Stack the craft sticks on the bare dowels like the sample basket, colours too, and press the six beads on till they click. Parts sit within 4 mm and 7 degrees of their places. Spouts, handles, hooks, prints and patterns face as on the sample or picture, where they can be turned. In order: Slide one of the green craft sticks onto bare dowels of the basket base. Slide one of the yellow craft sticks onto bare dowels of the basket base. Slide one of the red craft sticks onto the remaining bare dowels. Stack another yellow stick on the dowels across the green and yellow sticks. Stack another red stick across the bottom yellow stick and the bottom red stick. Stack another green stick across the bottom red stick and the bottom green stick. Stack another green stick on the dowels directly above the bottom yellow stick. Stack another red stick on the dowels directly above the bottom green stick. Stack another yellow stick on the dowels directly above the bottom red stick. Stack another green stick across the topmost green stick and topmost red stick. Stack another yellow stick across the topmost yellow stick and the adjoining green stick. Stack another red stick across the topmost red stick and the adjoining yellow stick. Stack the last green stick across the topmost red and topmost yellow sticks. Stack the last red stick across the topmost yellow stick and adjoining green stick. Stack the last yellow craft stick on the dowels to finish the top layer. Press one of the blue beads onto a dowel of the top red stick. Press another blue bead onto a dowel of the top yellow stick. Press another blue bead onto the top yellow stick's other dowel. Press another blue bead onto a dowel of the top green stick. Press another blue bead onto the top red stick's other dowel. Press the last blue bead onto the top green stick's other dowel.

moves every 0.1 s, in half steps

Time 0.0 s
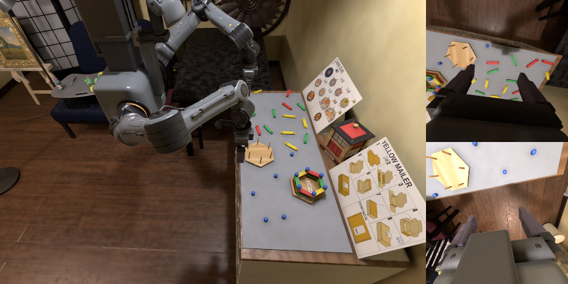C548 R515685401500600500495500400094e463601350 L531676497500600500505500600094e479595550

hold
B500501498
B498502492
B497504483
B495507475
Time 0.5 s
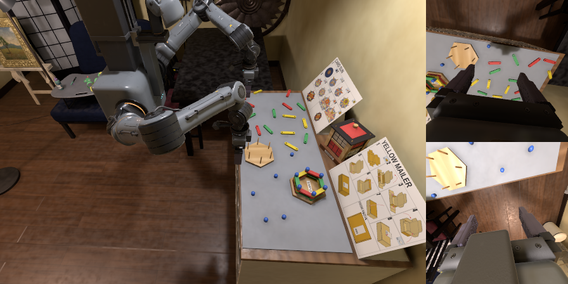C548 R512685398500600500491500400094e459601350 L531676493500600500509500600094e481595549

B494509467
B493511460
B492513453
B491515447
B490516440
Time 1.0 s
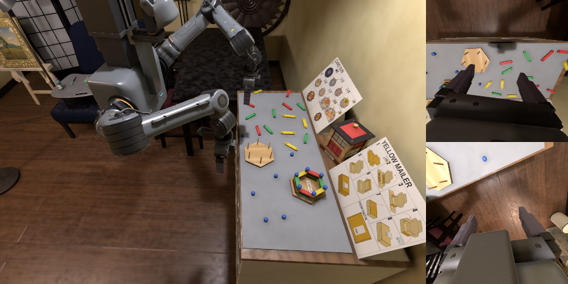C548 R496685387500600500474500403094e437601349 L531676478500600500526500597094e490595542

B489517435
B488519430
B487521426
B487521424
B487522422
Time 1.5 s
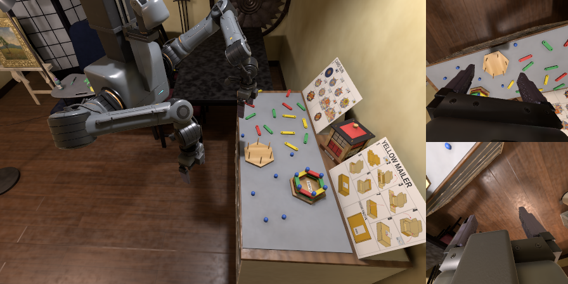C548 R466685376500600500448500414094e399601355 L525676453500600500552500585094e503595526

B486522419
B486522419
B487522419
B487522420
B487522422
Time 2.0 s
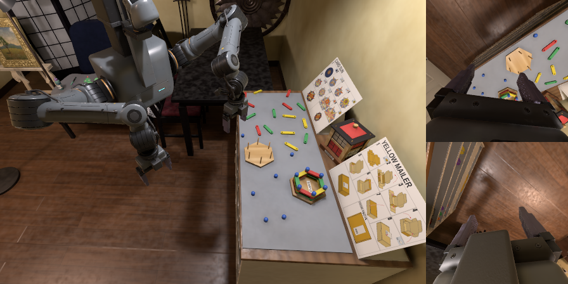C548 R430684374500600500424500435094e361601375 L510676429500600500576500565094e512595505

B487521425
B488520429
B488519433
B489517437
B490515443
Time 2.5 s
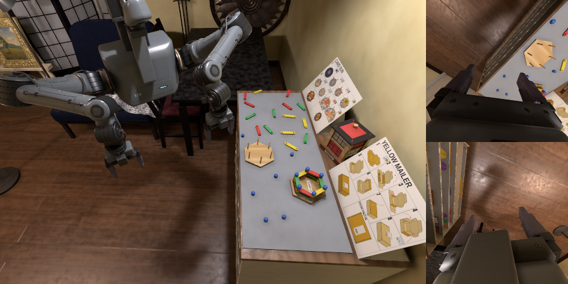C548 R401685381500600500410500456094e334601401 L493676414500600500590500543094e515595486

B491514449
B492512456
B494510463
B495508471
B497505479
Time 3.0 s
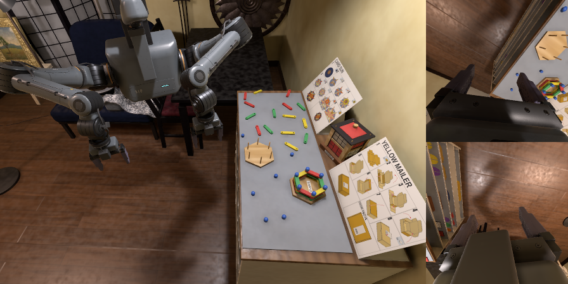C548 R386685388500600500405500470094e321601419 L482676407500600500595500530094e514595474

B499503487
hold
hold
hold
hold
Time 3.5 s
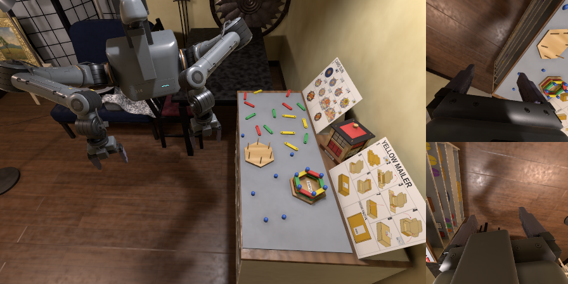C548 R385685388500600500404500471094e320601421 L480676406500600500596500528094e513595472

hold
L511506505500502500460
L528512513500504500460
L549522525500506500460
L569530536500508500500
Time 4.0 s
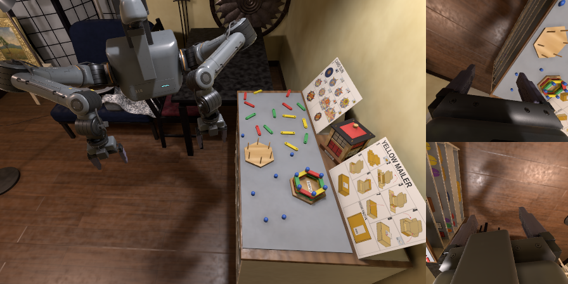C548 R385685388500600500404500471094e320601421 L488680410500600500597500525084e518596476

L580536541500510500460e554518549
L586538543500512500460e551518552
L586538543500512500469e549522552
L586538544500512500500e547524551
L586538544500512498500e543526550
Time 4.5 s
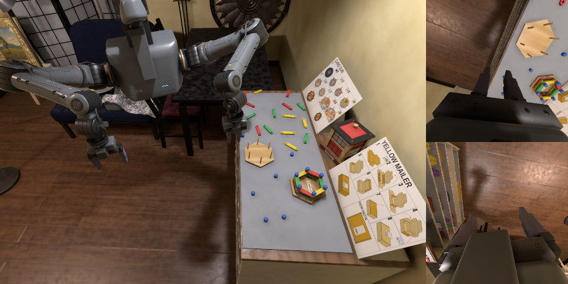C548 R385684388500600500404500472094e320601421 L510689421500600500599501515032e533602490

L588538545500512498500e539528551
L588538543500512500500e535530550
L586538543500512500500e531530549
L586540543500512500500
L586540543500512498500e531546547
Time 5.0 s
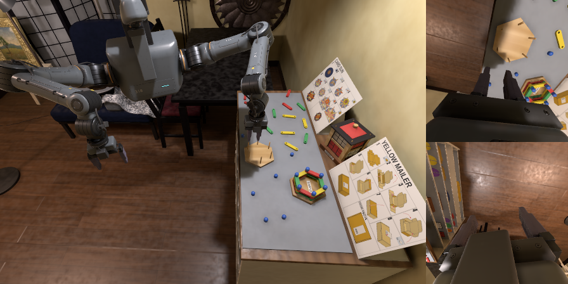C548 R385685388500600500404500472094e320601421 L537701434499600500600501502032e543611503

L588538545500512498500
L586538544500512500500e524546543
L586538543500512500500e521546540
L588540545500512498500e518548535
L586538543500512498500e513544528
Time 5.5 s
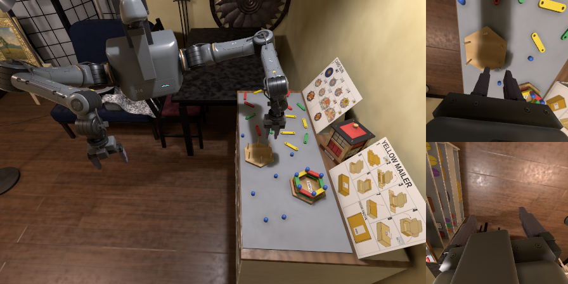C548 R385685388500600500404500472094e320601421 L561712446500600500600500490032e549625515

L586538543500512500500e510540525
L586538543500512500500e508536518
L586540544500512498500e506534516
L586538543499512498500e504526507
L588538543500512498500e503528503
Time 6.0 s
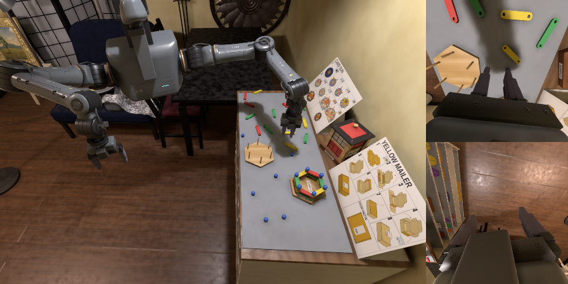C548 R385685388500600500404500472094e320601421 L585723457500600500598500479032e551634519

L588538545500512498500
L588540545500512500500
L586538543500512500500
L587540541500512498500e500532452
L581544539499510498500e494546441
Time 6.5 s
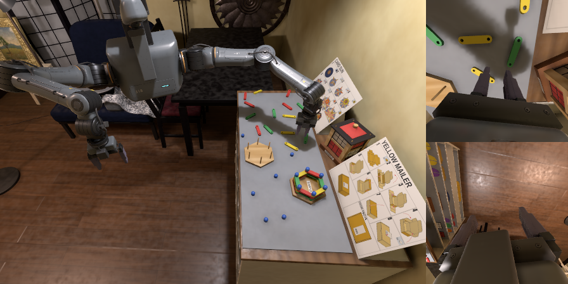C548 R385685388500600500404500472094e320601421 L607732468500600500595501469032e551641511

L569544536498510500500e488558427
L549534525500508500500
L532522512500506498500
L516508504
L506504501
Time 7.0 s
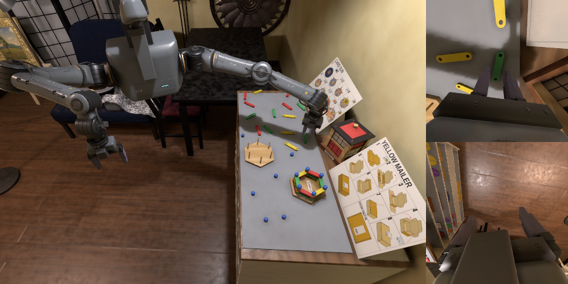C548 R385684388500600500404500471094e320601421 L619740474500600500593500463032e547653497

hold
hold
L500508498
L500518500
L500528500
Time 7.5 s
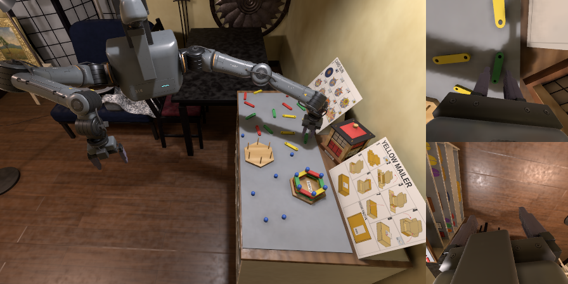C548 R385685388500600500404500472094e320601421 L619743474500600500593500463032e547655496

L500532498500498500500
L500528498
L500520500
L500510500
hold
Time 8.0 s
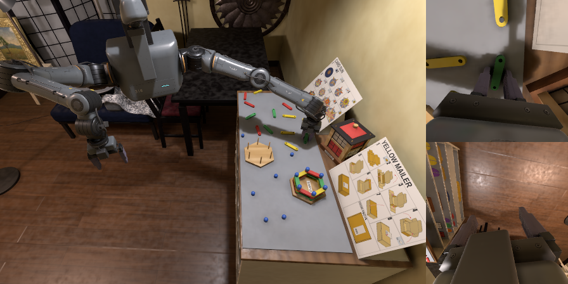C548 R385685388500600500404500472094e320601421 L619749474500600500593500464032e546659495

hold
L500500500500500500468
hold
hold
hold
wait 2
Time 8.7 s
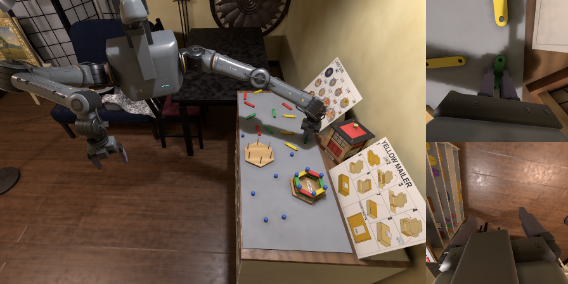C548 R385685388500600500404500472094e320601421 L619749474500600500593500464017e546659495

L500498500
L500486500
L498468500
L484444496500494500500
L465430491501488502500
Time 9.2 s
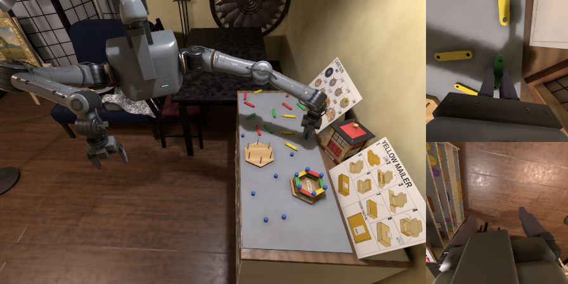C548 R385684388500600500404500472094e320601421 L617740473500600500594499467017e548653498

L442444483501490502500
L425468477500492500500
L412480472500492500500
L403484467500490502500
L398486464500488502500
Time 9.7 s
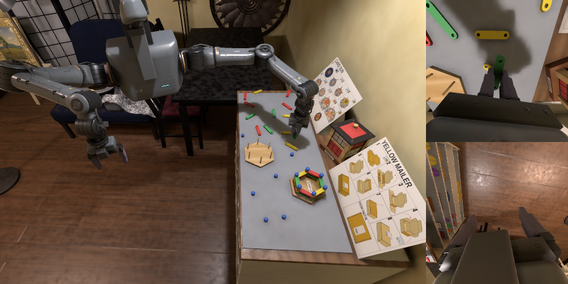C548 R385685388500600500404500472094e320601421 L594731466501600500597500476017e552644521

L397488466500488502500
L395490465500490502500
L395490465500490502500
L395490467500488502500
L395490467501488502500
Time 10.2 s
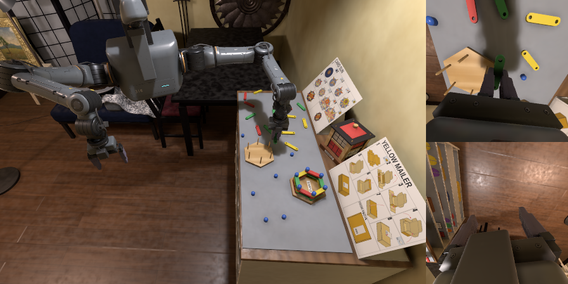C548 R385685388500600500404500472094e320601421 L566728457501600500599499487017e552644527

L395490465501490502500e499492479
L396494463500490502500e499488471
L399498466500488502500
L403506469500488502500
L420508473500492502500e496490460
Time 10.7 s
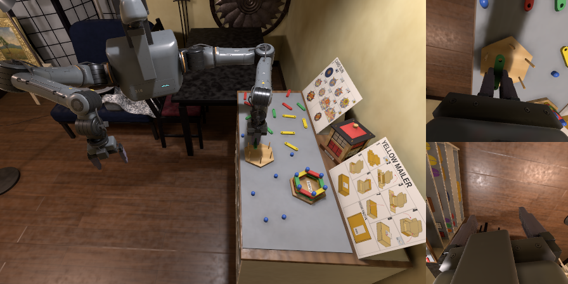C548 R385685388500600500404500472094e320601421 L541727449500600500600500496017e552642519

L445508482500494500500e496484466
L472504489e496488476
L488502497
hold
hold
hold
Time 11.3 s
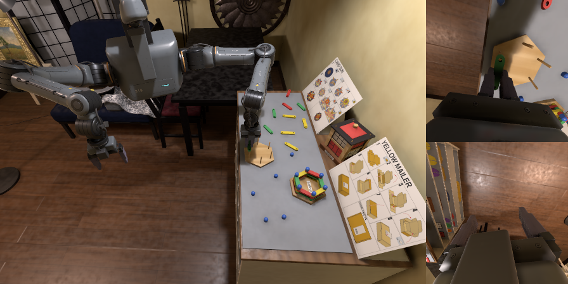C548 R385685388500600500404500472094e320600421 L532728446500600500600500499017e551640514

L502506499
L505512497502498500500
L504514499
L502512500
L500518502
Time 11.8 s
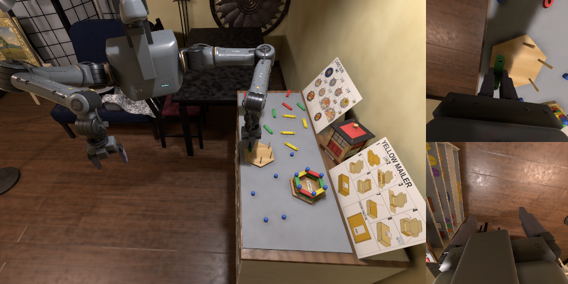C548 R385685388500600500404500472094e320600421 L533731446500600501600500500017e551641513

L500524500
L500534500
L500542500
L500544500
L500540500
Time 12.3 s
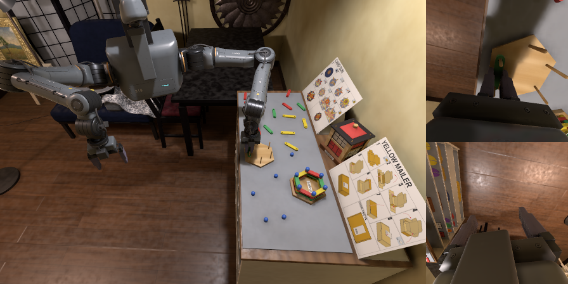C548 R385685388500600500404500472094e320600421 L533741446500600501600500500017e551644511

L500528500
L500516500
L500508500
hold
hold
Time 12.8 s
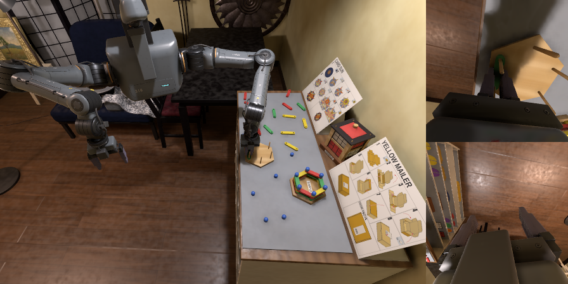C548 R385685388500600500404500471094e320600421 L533745446500600500600500500017e551645510

L500500500500500500515
hold
hold
hold
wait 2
L500494500
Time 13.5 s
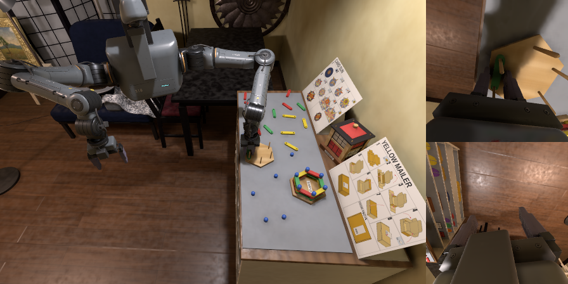C548 R385685388500600500404500472094e320600421 L533745446500600500600500500032e551645510

L500480500
L500456500
L501428502500504500500e501474519
L505424522498510500494
L513442555499516498500
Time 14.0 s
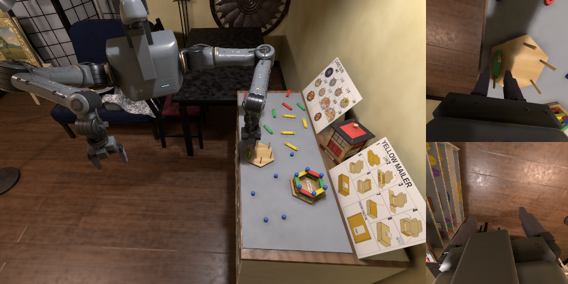C548 R385685388500600500404500472094e320601421 L534731448500600499600500496032e552641516

L516468583499518498500
L519492596497518497500
L521504602497516497500
L521508602499516498500
L520510600499516498500e467518615
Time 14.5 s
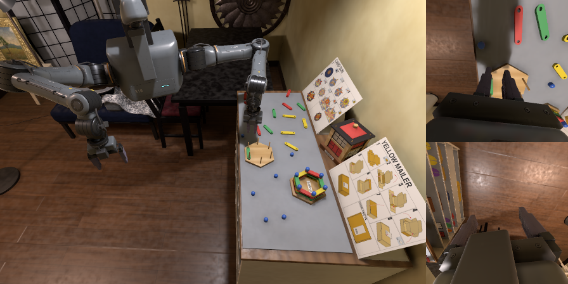C548 R385685388500600500404500471094e320601421 L539728471502600496598497481026e549647546

L520508600497516497500e456500617
L521506602497516497500e444486616
Re500498500 L521506602497516497500e438468606
L520508598496516499500e433446592
L522508600496518499500e427436583
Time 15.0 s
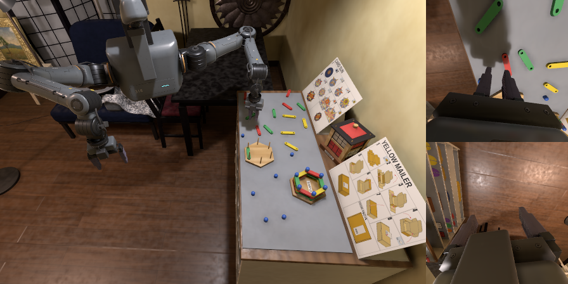C548 R385685388500600500404500472094e320601421 L545730501504600492593494465026e533641576

L522504600497518497500e423448575
L521504602497516497500e421468567
L519508602496516499500e424480557
L520508600496518499500e425484551
L520506600496518499500e429486542
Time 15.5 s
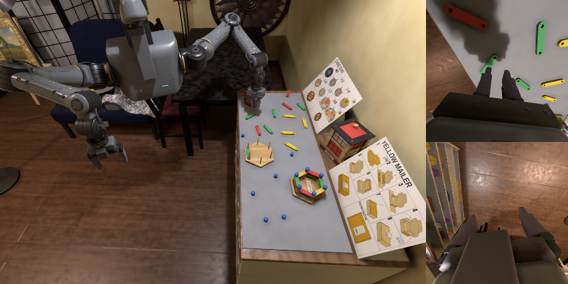C548 R385685388500600500404500472094e320601421 L552732529504599488586491450026e512632594

L520506600496516499500
L520506600496516499500
L520508600496516499500e462470513
L519508602496516499500e483448496
L521506602496518499500e501430480
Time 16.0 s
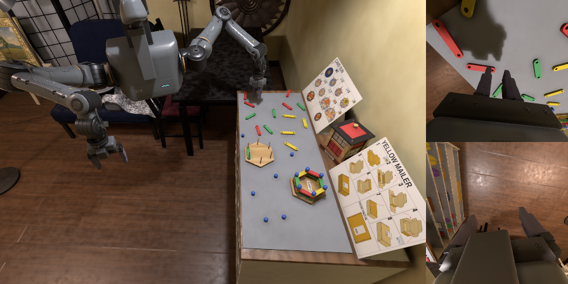C548 R385684388500600500404500472094e320601421 L557734557502599483578488438026e501624598

L522506600496518499500e516436471
L520508598496516499500e527450468
L519514596496516499500e532474473
L517524589496516499500
L513526571496512499500
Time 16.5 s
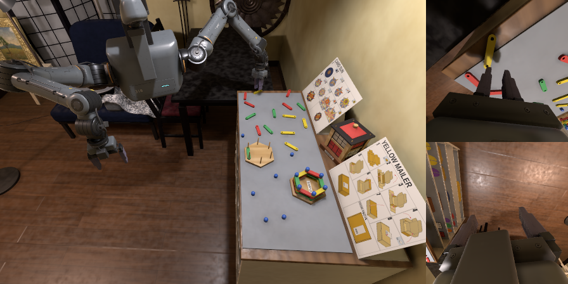C548 R385685388500600500404500472094e320601421 L563737584499598479566485427026e508615592

L509522546498508500500
L504516524
hold
hold
hold
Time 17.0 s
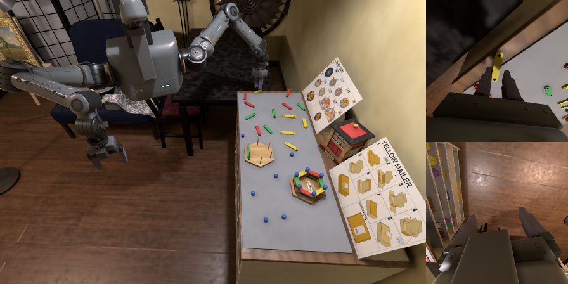C548 R385685388500600500404500472094e320601421 L564741591499598478564484424026e510618592

hold
L500508498500500498500
L500518498
L499528496
L500534494
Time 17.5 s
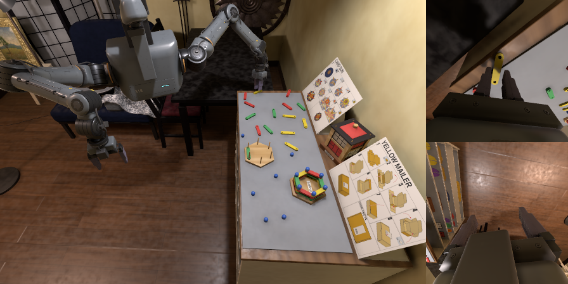C548 R385685388500600500404500472094e320601421 L564743590499598478563484424026e511621592

L500528494
L499520496
hold
hold
L500500500500500500474
